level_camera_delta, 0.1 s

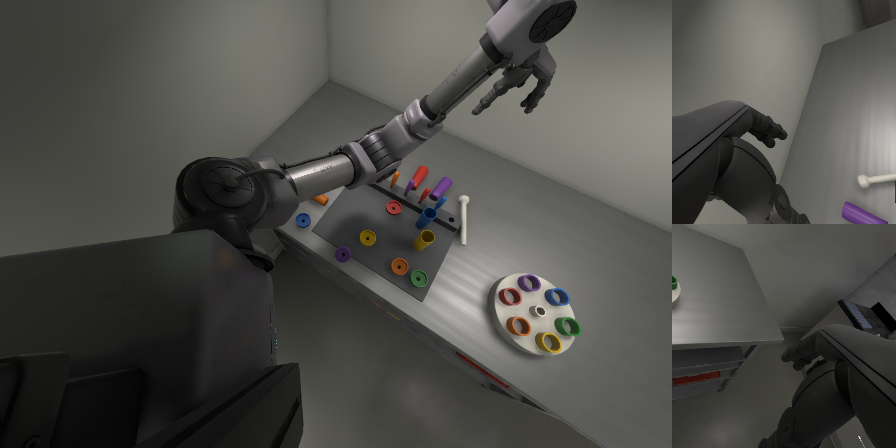R 380 390 -393, 0 100 0, 99 0 15, 96, tips 15 -12 123, 26 105 124, 5 106 125, -16 106 122, -40 102 103. L 359 348 429, 0 100 0, -99 0 -14, 96, tips 15 10 124, 26 -103 125, 5 -104 125, -11 -40 66, -27 -37 60. Base. Head 81 66. Camera 1530, 0 91 41, 100 0 0

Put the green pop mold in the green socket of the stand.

R500500500 L479526518496506501484t500490501i499510500m500511500r500500500l500500500 B500500500
